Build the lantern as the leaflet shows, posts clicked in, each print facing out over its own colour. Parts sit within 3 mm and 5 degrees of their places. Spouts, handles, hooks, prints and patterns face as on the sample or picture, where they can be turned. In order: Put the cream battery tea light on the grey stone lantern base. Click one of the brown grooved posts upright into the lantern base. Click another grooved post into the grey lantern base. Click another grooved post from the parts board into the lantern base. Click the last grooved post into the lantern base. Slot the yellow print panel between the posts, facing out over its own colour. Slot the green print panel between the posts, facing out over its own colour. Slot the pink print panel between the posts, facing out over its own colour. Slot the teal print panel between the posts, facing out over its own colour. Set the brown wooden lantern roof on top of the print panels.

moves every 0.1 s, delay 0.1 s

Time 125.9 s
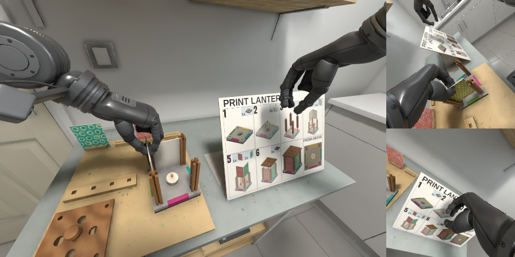C536 R556530319500600500483500599013t515532625i523561625m506561625r490541566l478539560e619526266 L474557306507600502406507466000t514459624i522447625m508448626r489457556l478458551e385536261 E490521

L499522499
L499512499
hold
Lt500484494i500506498
hold
hold
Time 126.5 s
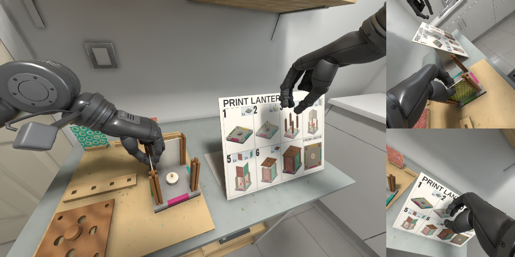C536 R556530319500600500483500599013t515532625i523561625m506561625r490541566l478539560e619526266 L474565306507600502406507466000t514459624i523447625m508448626r489457556l478458551e383540260 E490521

Lt499492497i499503499m499505497
L499499499t499500500i499500500m500501500
Lt500501500i499499500m500499500
L499498499t500501500i500498500m500498500
L499491499t500502500i500498500
L499482499t499503500i500497500m500498500
L499475500t500507500i500493500m500492500r500502503l501501503
L499474502500498500500i500495500m499493499r501503504l500501503
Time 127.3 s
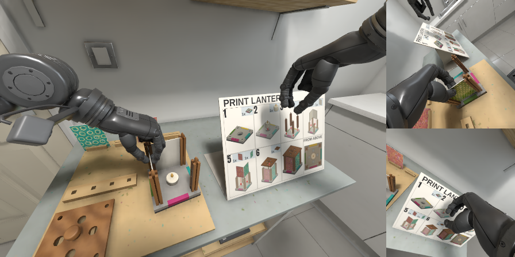C536 R556530319500600500483500599013t515532625i523561625m506561625r490541566l478539560e619526266 L474562306507600502406507466003t514463625i523443625m508445626r489457556l478458551e384538260 E490521

L496478508500493499500i500498500r500501506l501502506
L494484513500488498500t501501500m499499500r500500504l500501503
L491490519500483497500r500500502e498491494
L490494523499480497500i501500500r500500502l500500502
L489495526499479497500r500500502
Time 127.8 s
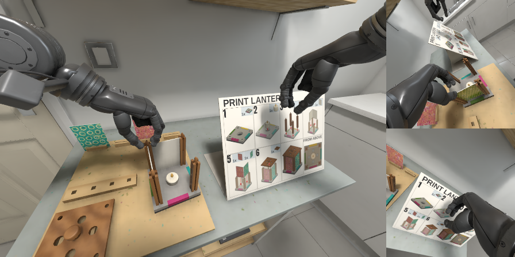C536 R556530319500600500483500599013t515532625i523561625m506561625r490541566l478539560e619526266 L473553310509600502411509456014t515468625i523439625m507438625r490459562l478460556e385534260 E490521

L490497526499479497500r500500502
L491498525499479498500r500500502l501500502
L491500526499478497500
L491500526500478497500
L491502526500479497500e505493502
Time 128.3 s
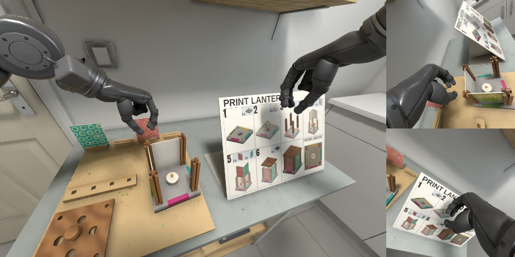C536 R556530319500600500483500599013t515532625i523561625m506561625r490541566l478539560e619526266 L468552324513599504435511425014t515468625i524439625m507438625r490459565l479461559e386531259 E490521

L492502525500479497500e507491503
L492503525499479497500
L492503525499479497500
L492503526499479498500
L492503526500478498500
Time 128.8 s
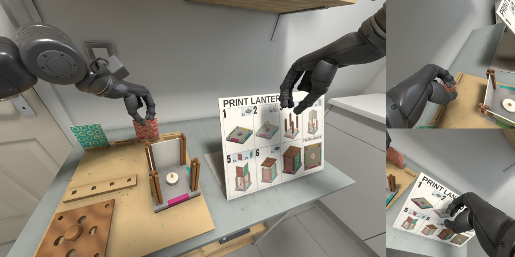C536 R556530319500600500483500599013t515532625i523561625m506561625r490541566l478539560e619526266 L464554337516598507466512407014t515468625i524439625m507438625r490459566l479461559e389528261 E490521

L492504526500478497500
L492504525500479497500
L492504526499479497500e518493512
L492504525499479497500
L492503525500479497500
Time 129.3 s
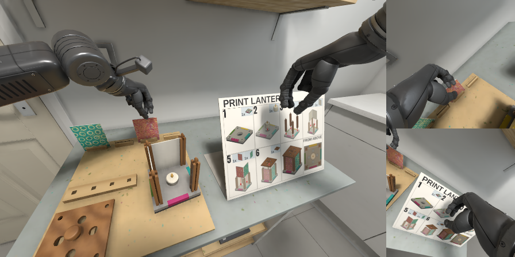C536 R556530319500600500483500599013t515532625i523561625m506561625r490541566l478539560e619526266 L461556351517598511501511401014t515468625i524439625m507438625r490459566l479461559e396526266 E490521

L493506521500482498500
L495510517500486498500
L497514510500491499500
L497515504
L499510500
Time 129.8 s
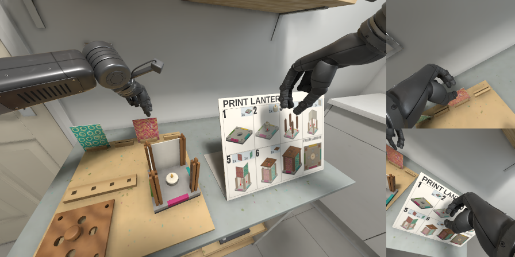C536 R556530319500600500483500599013t515532625i523561625m506561625r490541566l478539560e619526266 L458560360517597515528510404014t515468625i524439625m507438625r490459566l479461559e402526271 E490521

L499504499
hold
hold
hold
L499506499499499499500
L499512499t500496500i500502500m500503500
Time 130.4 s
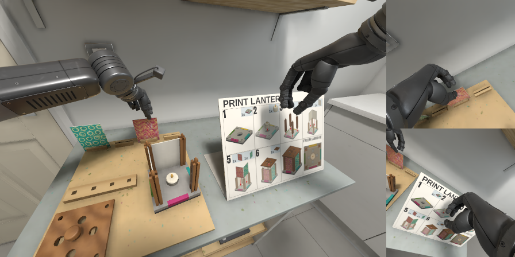C536 R556530319500600500483500599013t515532625i523561625m506561625r490541566l478539560e619526266 L458564361517597516530510405014t515468625i524439625m507438625r490459566l479461559e402527272 E490521

L499517499t500494500i500504500m500505500e499505502
L499514499t500494500m500505500
L499508499t500494500i500505500m500506500
Lt500494500i500504501m500506500
Li499505500m500506499
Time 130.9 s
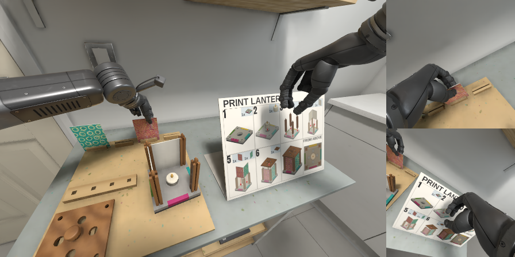C536 R556530319500600500483500599013t515532625i523561625m506561625r490541566l478539560e619526266 L458570361517597515531509405004t515462625i524443625m507443626r490459566l479461559e402529272 E490521

Lt500497499i499502499m500502499
Lt501490496i499503498m499504497r500500499l500500499
Lt501483493i499505497m499506496r500500497l500500497
Lt502481492i498507497m499509495
Lt502483493i498508497r500500497l501500497
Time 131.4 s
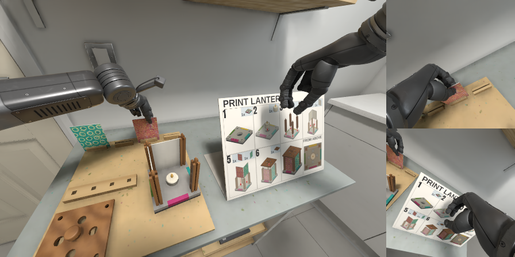C536 R556530319500600500483500599013t515532625i523561625m506561625r490541566l478539560e619526266 L458570361517597515531509405000t515458624i524446625m506446625r490459565l479461558e402529273 E490521

L499493498r500500497
L499488498l501499498
L499482499r500500497l500499498
L500482499
L500487499r500499497l500500498
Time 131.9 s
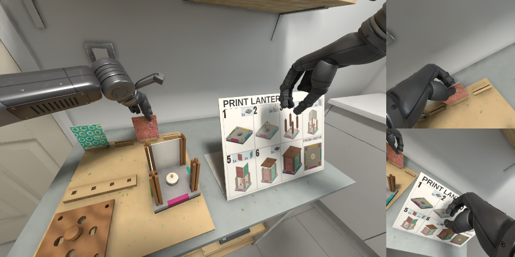C536 R556530319500600500483500599013t515532625i523561625m506561625r490541566l478539560e619526266 L458567361517597515531509405000t515458624i524446625m507446625r490459560l479460554e402528272 E490521

hold
Lr500499498l500499498
hold
hold
L503492492t501483493r499499499
L507485485
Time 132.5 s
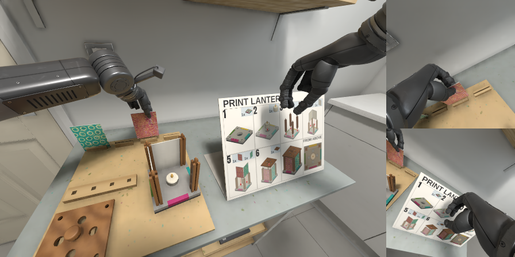C536 R556530319500600500483500599013t515532625i523561625m506561625r490541566l478539560e619526266 L458564361517597515531509405000t515458624i524446625m507446625r490458557l478459551e403527272 E490521

L514474474500499500500e501482491
L519467466e504476489
L523461460500499500500
L525460458500499500500
L525459457500498499500
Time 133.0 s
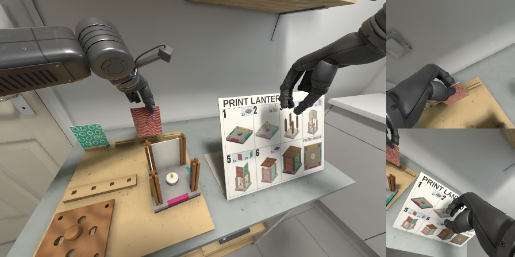C536 R556530319500600500483500599013t515532625i523561625m506561625r490541566l478539560e619526266 L465552349517597515532509406000t515458624i524446625m507446625r490458556l478458551e403518268 E490521

L524460457
L524460456e513473486
L525462455499499499500e515473485
L527467452499498498500e515474485
L527475450499498498500e514478486
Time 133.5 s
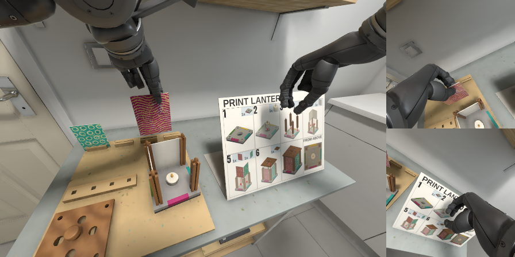C536 R556530319500600500483500599013t515532625i523561625m506561625r490541566l478539560e619526266 L479531326518597516534509407000t515458624i524446625m507446625r489458556l478458551e408505261 E490521

L528481448499498497500e514480486
L527487449498498497500e513483487
L522495457498498497500i499507497m499510495r500499499
L516502467
L509510480
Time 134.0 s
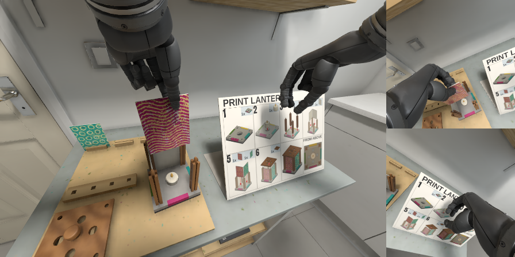C536 R556530319500600500483500599013t515532625i523561625m506561625r490541566l478539560e619526267 L491525304522596515538506408000t515458624i524446625m507446625r490457556l478458551e414496254 E490521

L504513491499500499500
L500510497
L499504499
hold
hold
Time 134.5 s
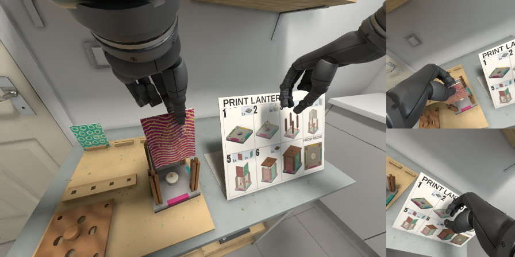C536 R556530319500600500483500599013t515532625i523561625m506561625r490541566l478539560e619526266 L493529300523596514539504408000t515458624i524446625m507446625r490457556l478458551e415496254 E490521

L499500499500500501500
L499502500
L499505500500500501500
L499506499
L499506499i498506498
